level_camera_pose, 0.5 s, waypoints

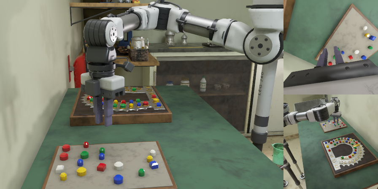R -99 275 707, 0 100 1, 81 1 -59, 22. Base. Camera 364, 0 28 96, 100 -1 0
R475569427500600501581501441022 B500500500

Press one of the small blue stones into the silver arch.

R476576409500600500583500445022
